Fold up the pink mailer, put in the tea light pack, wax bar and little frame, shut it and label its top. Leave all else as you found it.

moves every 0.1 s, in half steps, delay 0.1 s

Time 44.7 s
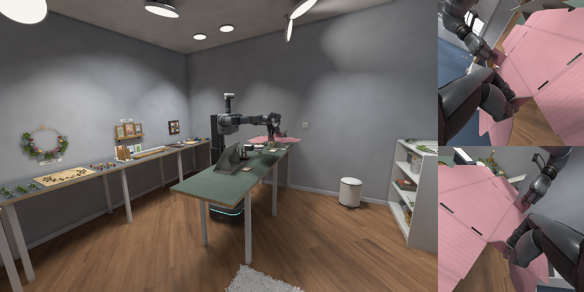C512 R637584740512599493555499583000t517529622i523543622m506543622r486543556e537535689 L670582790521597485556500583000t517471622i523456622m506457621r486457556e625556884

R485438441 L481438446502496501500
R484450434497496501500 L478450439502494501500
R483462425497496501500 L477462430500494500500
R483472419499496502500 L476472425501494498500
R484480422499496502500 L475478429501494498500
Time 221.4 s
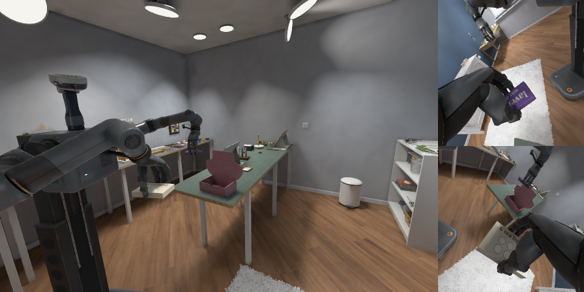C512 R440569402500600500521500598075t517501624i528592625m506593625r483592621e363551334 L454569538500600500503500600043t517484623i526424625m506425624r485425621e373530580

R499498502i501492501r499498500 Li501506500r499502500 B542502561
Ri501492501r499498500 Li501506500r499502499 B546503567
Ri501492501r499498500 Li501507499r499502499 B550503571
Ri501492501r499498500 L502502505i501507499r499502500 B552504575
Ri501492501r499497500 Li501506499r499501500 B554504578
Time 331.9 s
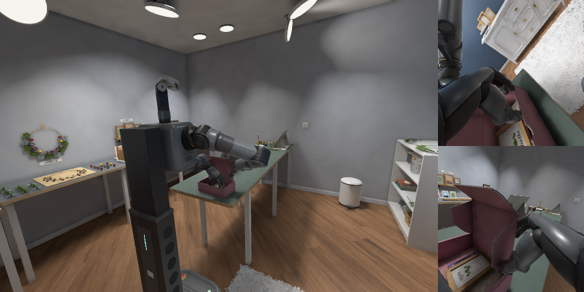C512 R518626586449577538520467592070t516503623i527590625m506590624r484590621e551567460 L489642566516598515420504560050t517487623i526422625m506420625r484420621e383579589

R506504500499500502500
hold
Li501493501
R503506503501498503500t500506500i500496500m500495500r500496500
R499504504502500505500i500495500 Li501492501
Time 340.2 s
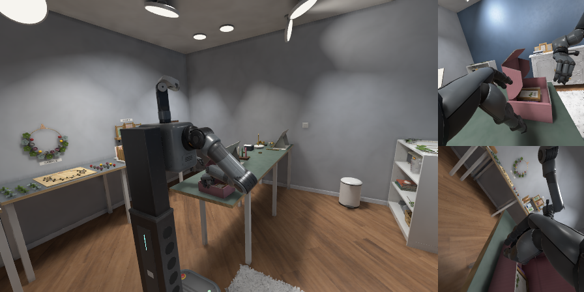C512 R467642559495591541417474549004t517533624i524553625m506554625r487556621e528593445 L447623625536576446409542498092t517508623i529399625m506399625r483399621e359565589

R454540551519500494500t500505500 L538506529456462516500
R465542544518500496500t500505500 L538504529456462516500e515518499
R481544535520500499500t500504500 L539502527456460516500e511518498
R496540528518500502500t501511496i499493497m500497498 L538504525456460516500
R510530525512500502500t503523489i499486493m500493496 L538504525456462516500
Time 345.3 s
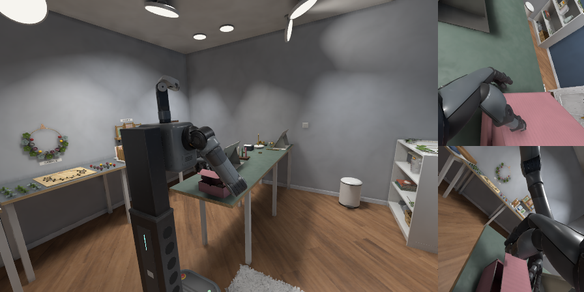C512 R454616573478592533426462556000t516541623i524552625m506551624r487552621e521602462 L482636616548539422448441439089t517504623i529399625m506399625r483399621e381558599

R521542518497498503500t501502499i500498499
R520548516 L504504495
R512548507500500500500 L502506494
R509548503503500497500
R511548506506500496500t500502499 L500504494503500499500
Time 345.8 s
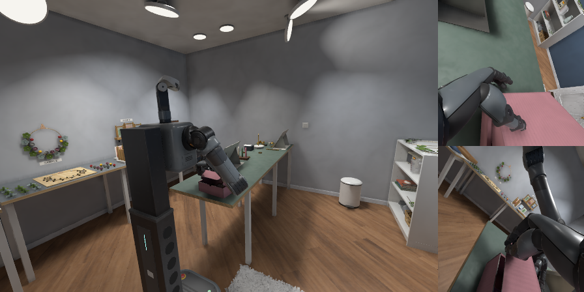C512 R456624576477592532426462555000t517541623i524552625m506551624r487552621e522602463 L482637616548539422448441438088t517504623i529399625m506399625r483399621e381558598

R516548510508500495500e467520526 L502504494505500498500t500502501
R519546513511500493500 Lt501504501r500501500
R521542518512500491500 L501504496505500498500t501504500
R522538521509500493500 L502504494505500498500
R518524515506500496500 Lr500502501
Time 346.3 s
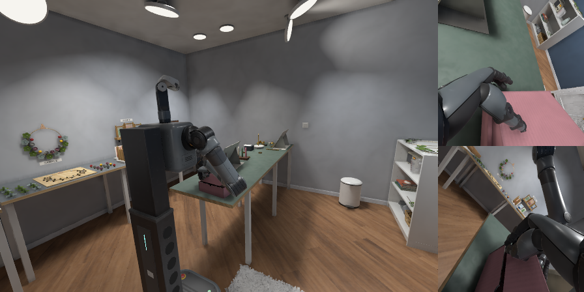C512 R459635580483590540423462552000t516540623i524552625m506551624r487552621e521602463 L481637615549541423446445436091t516506624i529399625m506399625r482397621e380559598

R512512507 Lr500503501
L503504497499500502500r500504501
Rt501503500i500497499
R506506500 L502504494500500500500
R506512500 L502504494505502498500r500504501
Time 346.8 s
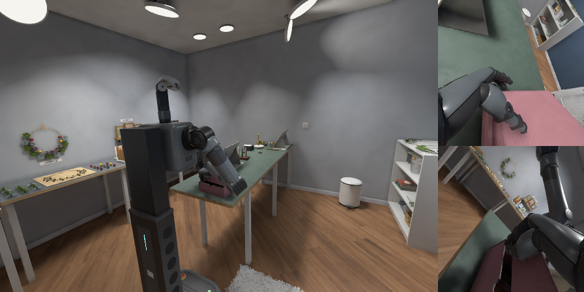C512 R461638582485589542422463551000t516540623i524552625m506551624r487552621e521602464 L481637615549542424446446436092t517508624i529399625m506399625r482398621e379558598

R506520500 L501506492513502494500e469506493
R503522497 L500508489515502493500
R502522494t501502499i500498499 L500510487515502493500
R501520492 L501514485516502491500
R499516491 L499516485514500490500t498500500r500502500
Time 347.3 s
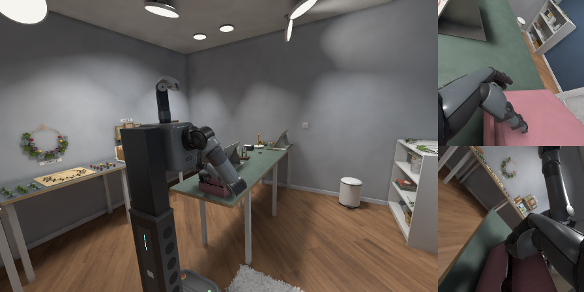C512 R460642581485589542422463551000t516541623i524552625m506551624r487551621e521603463 L480638614550547427442457431092t518508624i529399625m506399625r483400622e377558598

R502508494 L501514485508500495500t497499500
Lt495499500r500500499
R506500500t500502499 L504508489502500501500t494499500
Lr500499500
R507494498499500502500 Lt493499500
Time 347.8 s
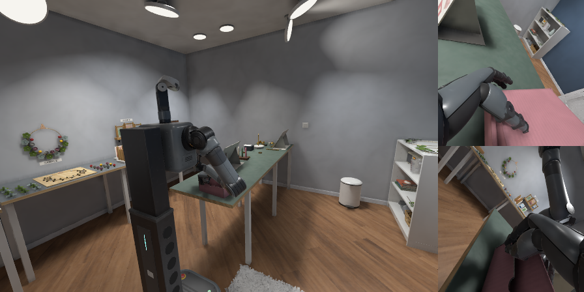C512 R459644580485590542422463551000t516541623i524552625m506551624r487551621e520603462 L480640614552549430439464429092t520508624i529399625m506399625r483401621e375559597

R515464478492490505500 Lt496497501i500502501m500501500
R525434460482480508500 L503508491503500499500t497492502i500505501m500502500
R547424466478482507500t501503500i500497500e543470539 L504516489511500493500t498486502i499508501m500504500r500502500
R563428480475490504500 L503522486519500488500m500504500
R572432495475496499500i500497499 L503524486517500487500t499493501i500501500m500502500r500501500
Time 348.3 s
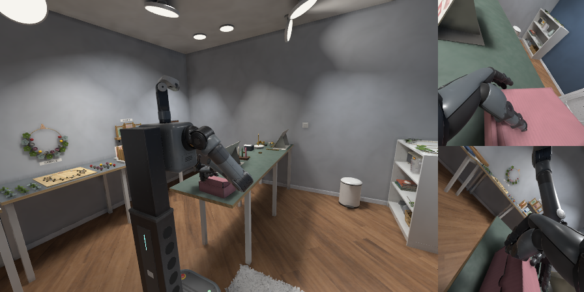C512 R464633573478593530419465547000t516541623i524552625m506551624r487552621e530596463 L480641613553550431438467428084t518503625i528405626m506401625r483400621e374561597

R581438500477498498500 L502522490512500491500t499501500i500497500m500499500
R589450503481502495500t501502499 L503522491508498495500t499504499i501496499
R597464504486506493500t501503499 L505518491508498496500t498506499i500497499m500498500r500499500
R599476502488508491500 L505514491t497505499i500497499
R599482502491510490500 Lt494509498i500496499m500498500
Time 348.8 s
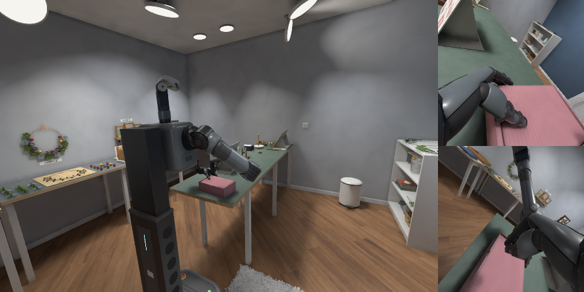C512 R485618573482598513418478553000t516541623i524552625m506551624r487552621e541585466 L479646613558553437437480425081t522500625i528403625m506401625r483400621e372567594

R601486503491510488500t500502499i500498499 Lt492509497m500498500
R594488505491508488500 Lt491509497
R561494503 Lt491507497
Lt491504498
Rt501502499 Lt491500499
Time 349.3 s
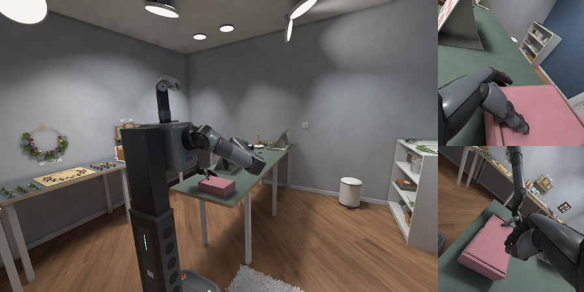C512 R508613573491599507421489560000t516541623i524552625m506551624r487552621e546578466 L479646612557553437437480425095t520511623i528400625m506399625r483399621e372567593

Rt501503499i500497499 Lt491499499
R503502499 Lt490498500
Lt490497500
hold
R503504499 Lt490496500
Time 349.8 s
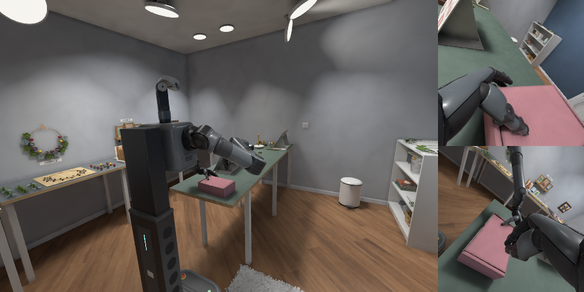C512 R508613573492599507421489560000t516541623i524552625m506551624r487552621e546578466 L479646612558553437437480425096t519511622i528400625m506399625r483399621e372567594

Rt501502500 Lt490495500
Lt489495500
Ri500498499 Lt489494500
Lt489493501
Rt500501499i500499500m500501500r500501500 L504488500t496489501i499506500m500505499r501506500
Rt500494500i501506501m500507501r499507500 L504454508t498484501i499512500m500511500r501511500e462484494
R504500500t500488500i501514501m500512500r499511500 L504426512504506500500t501487500i499512500m500512500r501512500e458464499
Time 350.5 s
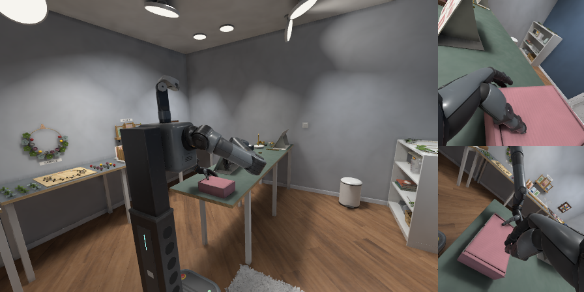C512 R508613573492599507421489560000t516540623i524552625m506551624r487552621e546578466 L479644613557553438437480425085t514504624i528404625m506402624r483403621e371565594

R506492496498500499500t500486501i501514500m500513500r499514500 L504414508509510499500t502491500i499512500m500512500r501512500e453464495
R512482491i501510499m500511500 L496416500515518501500t501489500i499512500m500512500r501512500e443476486
R515472488 L489422496523526502500t501486500i499512500m500512500r501512500e443484481
R517464487499500497500r500502500 L484428492529534502500i500505500m500511500r501510500e446486480
R519458488497500497500 L480426491533540502500t500497500i500505500m500505500r500505500e451482482
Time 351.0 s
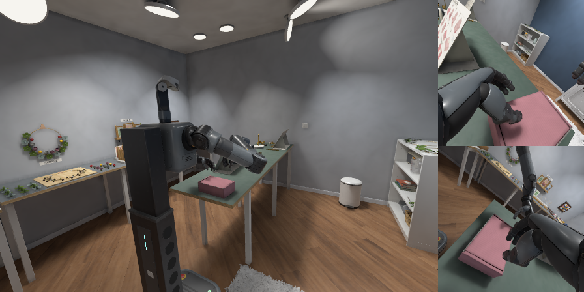C512 R510608572492600506420490560025t516526624i525567624m506567625r486567621e547576466 L475622615547562437426490434046t517485624i526423625m506421625r485422621e365552596

R524456487 L476428489535542502500t500498500m500504500r500503500e453476483
R524454487498500499500 L477430487535542502500t500501500i500501500m500501500e458476482
R522454487497498497500 L480432486533542504500t500491498i500505499m500503499e463472484
R520454486 L478434485533542504500t500498500i500501500m500501500
R522454487498500499500 L478436485533542502500t500493499i500504499m500502499
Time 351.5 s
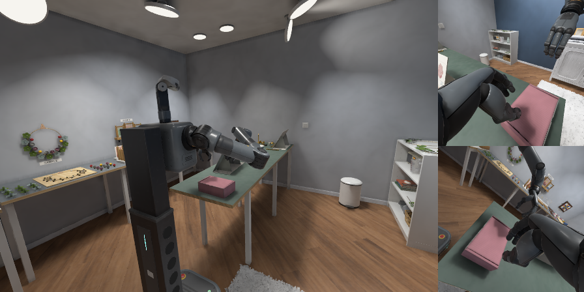C512 R515594569496600504420494559025t516526624i525567624m506568625r486568621e550570465 L467603612524582448406506467035t517478623i526428624m506427624r485426621e359544594

R524454487496500499500 L478434485535542502500t500502501i500499501m500499501
R523456485 L478436484535542504500
R523454485499500497500 L478436485535542504500
R522454487499500497500 L476436485533542504500
R522454487497498497500 L476436483533542502500
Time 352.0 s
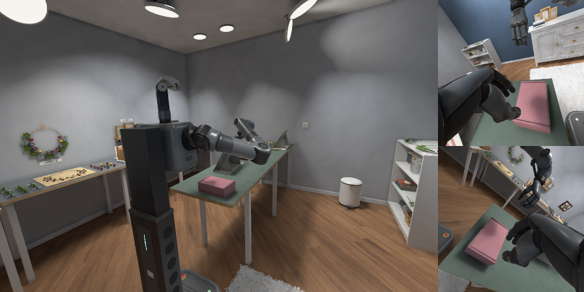C512 R520581566498600503420497560025t516526624i525567624m506568625r486568621e552564465 L459585610506596473401509509036t517479624i526427625m506426625r485427621e355536593

R522454487 L476438485533542502500e468460476
R522454487496500499500 L476436485535542504500e467458473
R517466487 L483452487526532503500e467468473
R512486491 L496480494512516502500
hold
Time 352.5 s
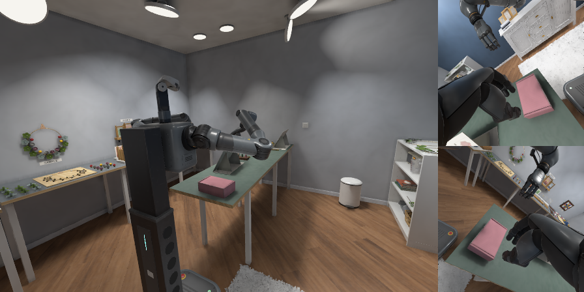C512 R524569563500600500419500559025t516526624i525567624m506568625r486568621e554558466 L451569607501600501410500543036t517479624i526427625m506426625r485427621e353528590

L506504502
hold
R503504499
hold
L508504496
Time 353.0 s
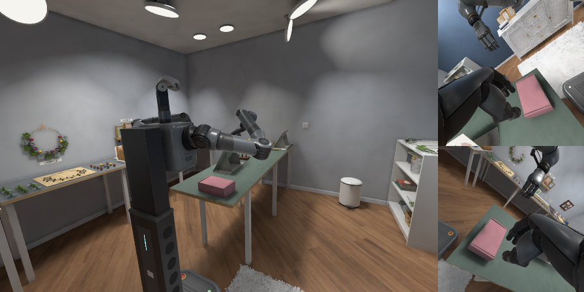C512 R524569563500600500419500559025t516526624i525567624m506568625r486568621e554558466 L451569607500600501410500544036t517479624i526427625m506426625r485427621e353527591

hold
hold
hold
hold
hold
B500500503
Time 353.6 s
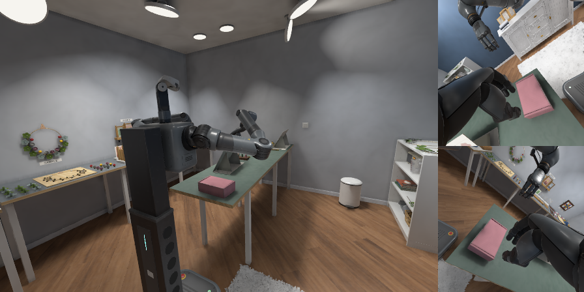C512 R524569563500600500419500559025t516526624i525567624m506568625r486568621e554558466 L452569607500600500410500544036t517479624i526427625m506426625r485427621e353527591

B500500509
B500500518
B500500525
B500500531
L500504500 B500500537
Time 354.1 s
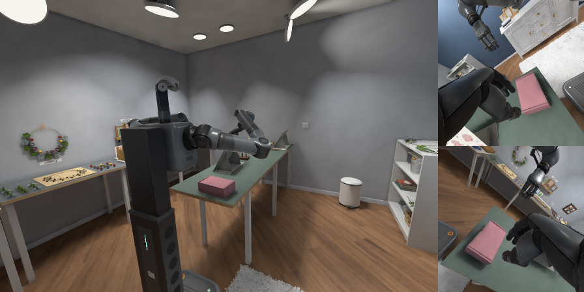C512 R520569568500600500416500555025t516526624i525567624m506568625r486568621e555558471 L445569608500600500408500539036t517479624i526427625m506426625r485427621e348527587

R503504499 B500500543
B500500549
R501502498 B500500554
B500500559
B500500563
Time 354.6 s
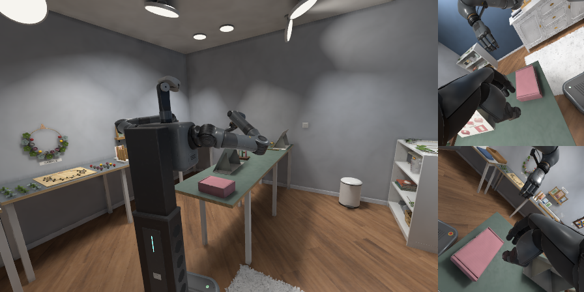C512 R505570585499600500408499539025t516526624i525567624m506568625r486568621e555558494 L425570610499600500402499522036t517479624i526427625m506426625r485427621e330527571

L474496488 B500500568
R468488482503498497500 B500500572
R472488483 L468496484 B500500577
B500500580
B500500582
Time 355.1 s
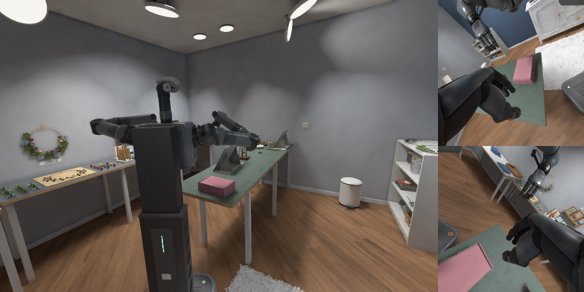C512 R471569600501600501401501512025t516526624i525567624m506568625r486568621e547557528 L387570603500600500400500495036t517479624i526427625m506426625r485427621e308524537

B500501583
B500501584
B500501584
B500501585
B500501586
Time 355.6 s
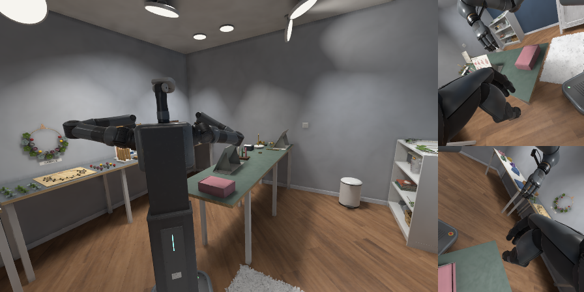C512 R435570611500600500402499481025t516526624i525567624m506568625r486568621e527557563 L354570588499600500406499465036t517479624i526427625m506426625r485427621e297524499

B500501585
B500501583
B499501579
B498500576
B499500574
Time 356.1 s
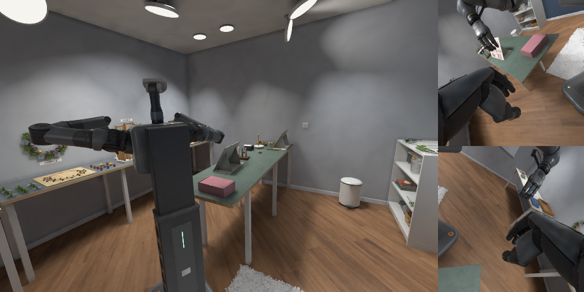C512 R394569606500600500413500451025t516526624i525567624m506568625r486568621e497557590 L324570559500600500422500437036t517479624i526427625m506426625r485427621e298524457

B500500572
L498500493 B500500568
B500500562
B500500557
R510500502 L506498500 B500500551
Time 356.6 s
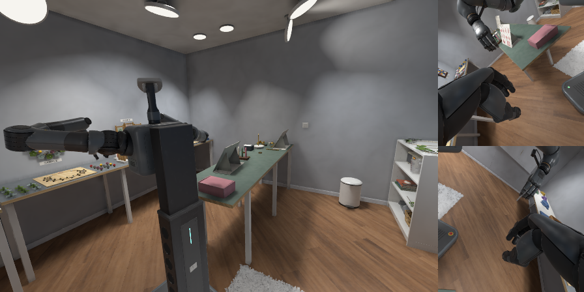C512 R363569593500600500428500431025t516526624i525567624m506568625r486568621e467557605 L308570530500600500440500420036t517479624i526427625m506426625r485427621e309524424

B500500545
B500501539
B500501533
B500501527
B500501521
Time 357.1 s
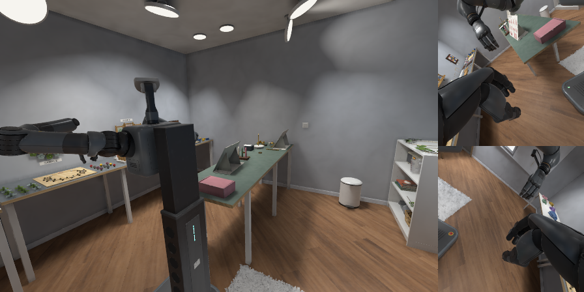C512 R348569583500600500439500421025t516526624i525567624m506568625r486568621e446557610 L302570512500600500454500411036t517479624i526427625m506426625r485427621e320524406

B500501514
R508500503 L506498502 B499501506
B501501500
R506502500500502500500 B506501495
R504502500 B514501491
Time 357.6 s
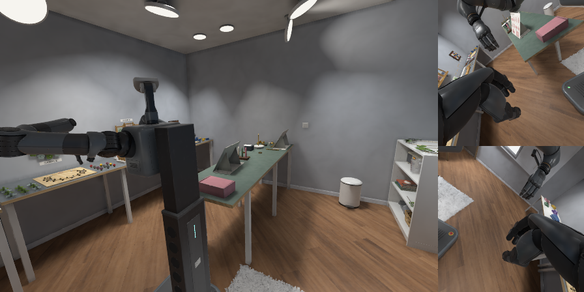C512 R344569581500600500442500419025t516526624i525567624m506568625r486568621e440557611 L301569508500600500457500410036t517479624i526427625m506426625r485427621e323524402

B520500484
B527500477
B533499471
R504502506 B539499468
B544498464
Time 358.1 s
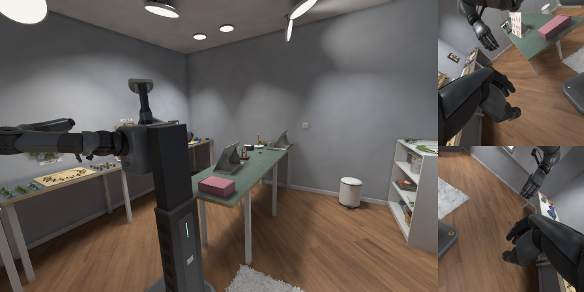C512 R338569592500600501438501422025t516526624i525567624m506568625r486568621e435557616 L291569522500600500452500412036t517479624i526427625m506426625r485427621e310524412

B549498463
B552497461
L484504513 B556497460
B561497458
B564496458
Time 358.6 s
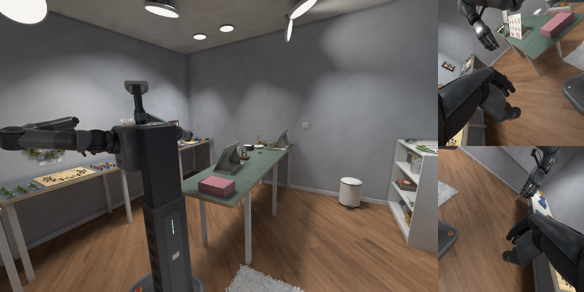C512 R331569617499600501428500431025t516526624i525567624m506568625r486568621e427558629 L275569553499600501441500419036t517479624i526427625m506426625r485427621e277526446

B566496457
B566496458
B566496460
B566496460
B565496461
